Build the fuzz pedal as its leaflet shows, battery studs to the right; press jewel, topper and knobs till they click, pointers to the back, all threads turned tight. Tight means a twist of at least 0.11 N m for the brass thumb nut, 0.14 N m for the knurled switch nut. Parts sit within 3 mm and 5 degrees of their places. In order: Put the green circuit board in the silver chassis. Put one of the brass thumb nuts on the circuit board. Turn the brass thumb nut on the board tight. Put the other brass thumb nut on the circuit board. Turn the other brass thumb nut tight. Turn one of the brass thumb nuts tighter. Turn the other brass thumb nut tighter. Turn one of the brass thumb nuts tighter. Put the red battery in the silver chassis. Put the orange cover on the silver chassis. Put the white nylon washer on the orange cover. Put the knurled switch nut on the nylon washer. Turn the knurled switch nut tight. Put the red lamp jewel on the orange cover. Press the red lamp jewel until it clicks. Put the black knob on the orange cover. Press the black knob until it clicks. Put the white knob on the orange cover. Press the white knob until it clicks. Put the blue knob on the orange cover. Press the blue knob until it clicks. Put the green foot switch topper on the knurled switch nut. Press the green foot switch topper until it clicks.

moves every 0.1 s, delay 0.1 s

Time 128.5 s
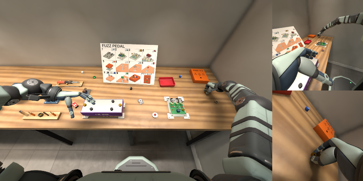C551 R632658370500600500511500599004t513527605i514550605m506537560r492534553e598579291 L438604307549567444425500433080t513510603i518411604m503411605r489410602e392529264 E500552

Rm500500497r500500498
hold
Rm500500497r500500498
hold
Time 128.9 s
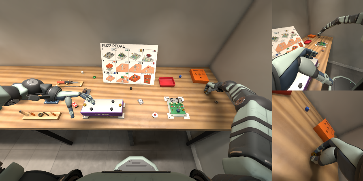C551 R632658370500600500511500599004t513527605i513550606m506537556r492534551e598579291 L438604307549567444425500433080t513510603i518411604m503411605r489410602e392529264 E500552

hold
R499499498m500500498r500501498
hold
hold
R499496498m500501499r500501498
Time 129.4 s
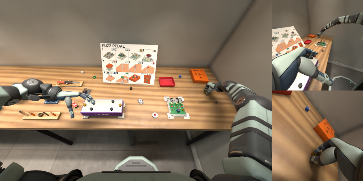C551 R632658370500600500511500599004t513527605i513550606m506537554r492535548e598578291 L438604307549567444425500433080t513510603i518411604m503411605r489410602e392529264 E500552

R499494498
R500490499
R499487498
R498480497
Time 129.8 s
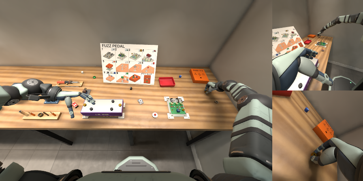C551 R632655370500600500511500599005t513527605i513550606m506538553r492536547e598574290 L438604307549567444425500433080t513510603i518411604m503411605r489410602e392529264 E500552

R495474495
R486472486500499500500
R476472476499497500500
R470473469499497500500
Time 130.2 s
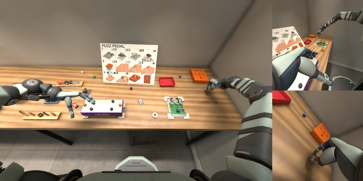C551 R626643364500600500509500600005t513527605i513550606m506538553r492536547e598555287 L438604306549567444425500433080t513510603i518411604m503411605r489410602e392529264 E500552

R468474467500497500500e497452480
R467475466500496500500
R467476467499496500500
R467476467499496500500
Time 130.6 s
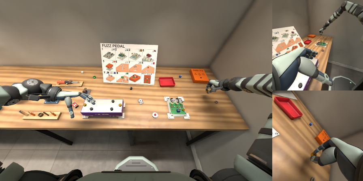C551 R614634352501600501504499600005t513527605i513550606m506538553r492536547e596535278 L438604307549567444425500433080t513510603i518411604m503411605r489410602e392529264 E500552

R466476468499496501500
R464478468499495501500
R462481468500494500500
R460485470500493500500
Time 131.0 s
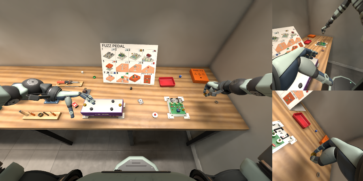C551 R597623337501600500496500600005t513527605i513550606m506538553r492536547e591521267 L438604307549567444425500433080t513510603i518411604m503411605r489410602e392529264 E500552

R459489472499492500500
R457493473499490501500
R455496474500489501500
R455497475500489500500e490490492
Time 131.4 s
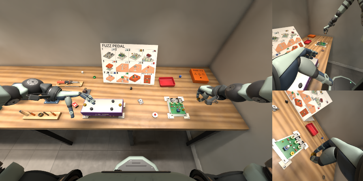C551 R581620327501600500484500599005t513527605i513550606m506538553r492536547e585514262 L438604307549567444425500433080t513510603i518411604m503411605r489410602e392529264 E500552

R455500476499489500500
R458512484499487501500
R465526495500486501500
R479536509500488500500
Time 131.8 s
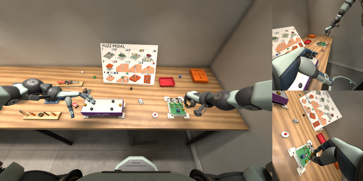C551 R562623320501600500466501594005t513527605i513550606m506538553r492536547e583515267 L438604307550567444425500433080t513510603i518411604m503411605r489410602e393530265 E500552

R493542519500491500500
R500540521500493501500
R502533518500495500500
R502524513500496500500
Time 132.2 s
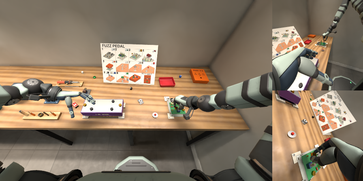C551 R558640327500600499454501589005t513527605i513550606m506538553r492536547e585529282 L438605307550567444425500433080t513510603i518411604m503411605r489410602e392529264 E500552

R501516508
R501508504501499500500
R501503501t502510497
hold
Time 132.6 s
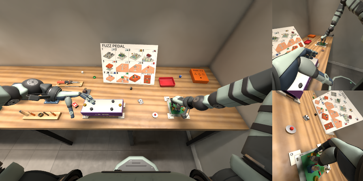C551 R558647331501600500451501587005t513527605i513550606m506538553r492536547e586534286 L438604307550567444425500433080t513510603i518411604m503411605r489410602e392529264 E500552

hold
hold
hold
R501499499
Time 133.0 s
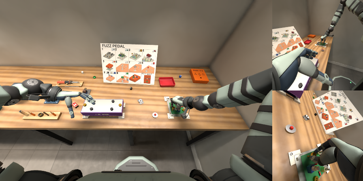C551 R558647331501600500451501587004t514527604i513550606m506538553r492536547e586534286 L438604307550567444425500433080t513510603i518411604m503411605r489410602e392529264 E500552

hold
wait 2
R501502499
R501504499
R501505499501500501500
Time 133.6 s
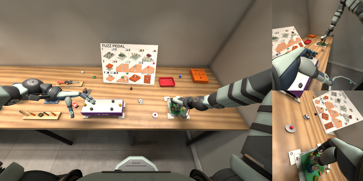C551 R559648331501600500451501587004t514527604i513550606m506538553r492536547e586535287 L438604307550567444425500433080t513510603i518411604m503411605r489410602e392529264 E500552

R500505499
R500505498
R500505498500499500500
R501505499
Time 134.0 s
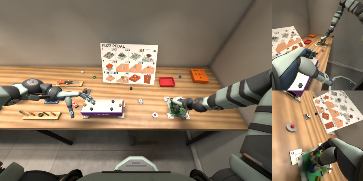C551 R558650330500600500451500587004t514527604i513550606m506538553r492536547e587537288 L438604307550567444425500433080t513510603i518411604m503411605r489410602e392529264 E500552

R501505499
R500504499
R500504499
R501505499
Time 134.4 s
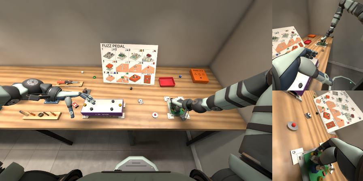C551 R558652331500600500451500587004t514527604i513550606m506538553r492536547e587539289 L438604307550567444425500433080t513510603i518411604m503411605r489410602e392529264 E500552

hold
R501499499t499510497
R500499499
hold
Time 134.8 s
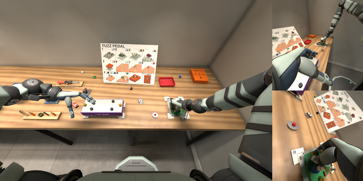C551 R558653331500600500451500587005t514527604i513551606m506538553r492536547e587540289 L438604307550567444425500433080t513510603i518411604m503411605r489410602e392529264 E500552

hold
R501500499
hold
Rt500509497
Rt500504499i501495499
Rt500499500i500501500
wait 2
Rt500499500i500501500
Rt500498500
Rt500496500i500504500
Rt500497500i499503500
Rt500499500m500499502r500499502
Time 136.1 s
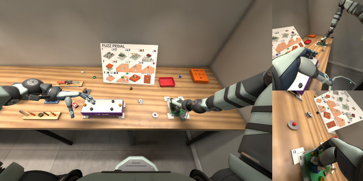C551 R559653330500600500451500587011t513523604i513555606m506538553r492536547e587540289 L438604307550567444425500433080t513510603i518411604m503411605r489410602e392529264 E500552

Ri500501499m500500505r500498505
R500499498t499501500r500498505
Rm499500502r500499505
Rm499498504r500500504
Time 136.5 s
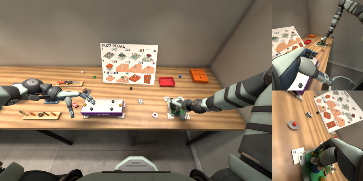C551 R558653330500600500451500587011t513523604i513556605m505537558r492534553e587540289 L438604307550567444425500433080t513510603i518411604m503411605r489410602e392529264 E500552

R500500498m500499503r500500503
Ri500499500m500500504
Rm500500502r500500501
Ri500501500m500500502
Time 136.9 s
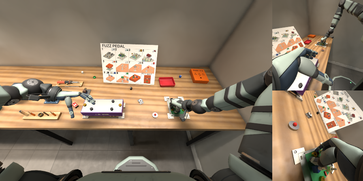C551 R558653330500600500451500587010t513523604i513556605m505536562r492534555e587540289 L438604307550567444425500433080t513510603i518411604m503411605r489410602e392529264 E500552

R501499499t500504500i500498500
Rt500505500i500496500
Rt500505500
Rt500505500i500496500
Rt500505500i500501500
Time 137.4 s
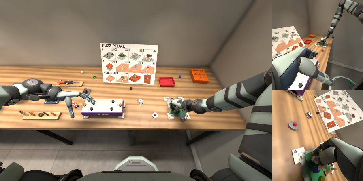C551 R558653330500600500451500587004t513528605i513554606m505536562r492534555e587540289 L438604307550567444425500433080t513510603i518411604m503411605r489410602e392529264 E500552

Rt500503499i500496499m500500499
Rt501505498i501494498m500500498r500500498
Rm500500497
Rt500506498i501493498m500500497r500500497
Rm500500497
Rm500500497r500500498
Rr500500498
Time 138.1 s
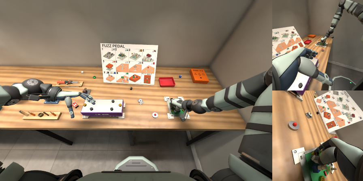C551 R558653330500600500451500587003t513529604i513553605m506536558r492534552e587540289 L438604307550567444425500433080t513510603i518411604m503411605r489410602e392529264 E500552

hold
hold
Ri501494499m500501499r500501499
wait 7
Rt501505499i501495499m500500501r500500501
Rt500498500i500502500m500500502
Rt499495500i500505500r500500502
Rt496496500i503504500m500500502r500500502
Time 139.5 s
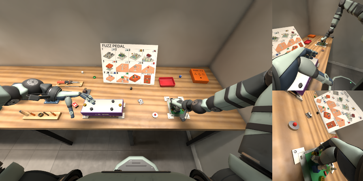C551 R558653330500600500451500587007t512527604i513555606m506537557r492535551e587540289 L438604307550567444425500433080t513510603i518411604m503411605r489410602e392529264 E500552

Rt492499500i508501500m500500502r500500502
Rt489504500i510496500m500500502r500500502
Rt491506500i509494500m500500502
Rt496507500i503494500
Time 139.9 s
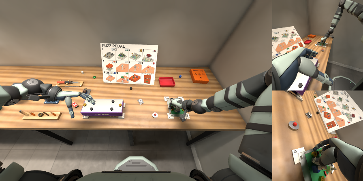C551 R558653330500600500451500587005t501528605i524554606m506537560r492535553e587540289 L438604307550567444425500433080t513510603i518411604m503411605r489410602e392529264 E500552

Rt502508499i498493499r500500501
Rt506508499i495492498m500500501
Rt507505500
Ri497496499
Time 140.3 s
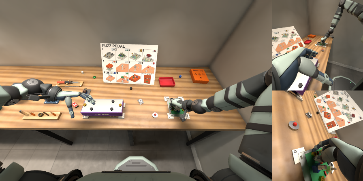C551 R558653330500600500451500587000t503534604i522548605m506537561r492535554e587540289 L438604307550567444425500433080t513510603i518411604m503411605r489410602e392529264 E500552

Rt507503499i497497499r500500501
Rt507503499
Rt508504498i496497498
Rt508504498i496496498
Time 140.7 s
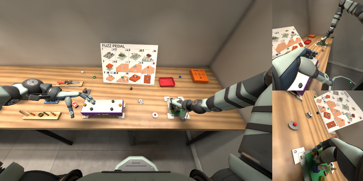C551 R558653330500600500451500587000t506531605i519551606m506537561r492535555e587540289 L438604307550567444425500433080t513510603i518411604m503411605r489410602e392529264 E500552

Rt508505498i496495498
Rt507506498i496495498m500500501
Rt507507498
Rt504500500i498501500
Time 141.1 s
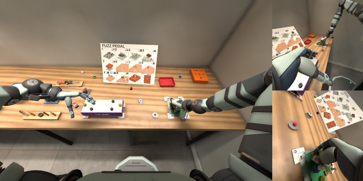C551 R559653330500600500451500587003t511529605i513553605m506537562r492535555e587540289 L438604307550567444425500433080t513510603i518411604m503411605r489410602e392529264 E500552

Rt503497500i499503500
Rt502495500i499504500
Rt499496500i501503500
Rt493499500i506501500
